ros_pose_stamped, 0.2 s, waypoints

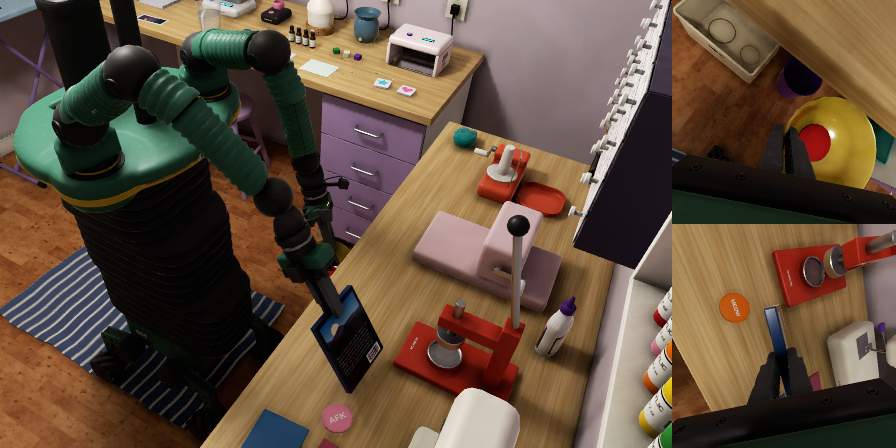R 696 -211 1020, 54 -4 -84, 84 -5 54, 13. L 504 140 798, 39 -8 -92, 33 -92 23, 7. Base. Camera 992 -815 1868, -33 66 -68, 87 49 5
right_pose: {position: {x: 0.6964, y: -0.2112, z: 1.0202}, orientation: {x: 0.697, y: 0.658, z: 0.192, w: 0.209}}
right_gripper: {position: 0.0131}
left_pose: {position: {x: 0.5040, y: 0.1398, z: 0.7976}, orientation: {x: 0.961, y: 0.189, z: 0.188, w: 0.080}}
left_gripper: {position: 0.0066}
base: {forward: 0.0000, left: 0.0000, turn_left: 0.000}

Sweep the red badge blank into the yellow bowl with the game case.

right_pose: {position: {x: 0.7209, y: -0.2558, z: 1.0180}, orientation: {x: 0.709, y: 0.640, z: 0.196, w: 0.221}}
right_gripper: {position: 0.0000}
left_pose: {position: {x: 0.5038, y: 0.1396, z: 0.7982}, orientation: {x: 0.960, y: 0.189, z: 0.189, w: 0.083}}
left_gripper: {position: 0.0000}
base: {forward: 0.0000, left: 0.0001, turn_left: 0.000}
